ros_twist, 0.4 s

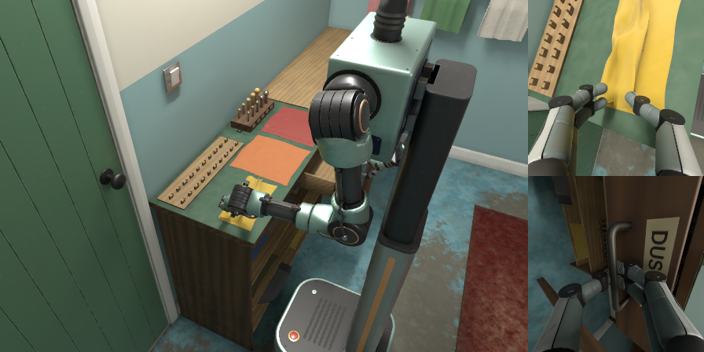R 134 -485 704, 77 0 -64, 64 0 77, 0, tips 0 -8 144, 12 -1 143, -12 0 143. L 417 90 856, 41 -46 -79, -91 -21 -35, 24, tips 0 22 145, 12 -20 146, -12 -20 147. Base. Camera -90 890 1828, 33 -68 -66, -89 -45 1

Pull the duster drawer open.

right_twist: {linear: {x: -0.035, y: 0.000, z: 0.000}, angular: {x: 0.00, y: 0.00, z: 0.00}}
right_gripper: {position: 0.000}
right_thumb: {thumb_x: 0.000, thumb_y: 0.000, thumb_z: 0.000}
right_index: {index_x: 0.000, index_y: 0.000, index_z: 0.000}
right_middle: {middle_x: 0.000, middle_y: 0.000, middle_z: 0.000}
left_twist: {linear: {x: 0.000, y: 0.000, z: 0.000}, angular: {x: 0.00, y: 0.00, z: 0.00}}
left_gripper: {position: 0.025}
left_thumb: {thumb_x: 0.000, thumb_y: 0.000, thumb_z: 0.000}
left_index: {index_x: 0.000, index_y: 0.000, index_z: 0.000}
left_middle: {middle_x: 0.000, middle_y: 0.000, middle_z: 0.000}
cmd_vel: {linear: {x: 0.000, y: 0.000}, angular: {z: 0.000}}
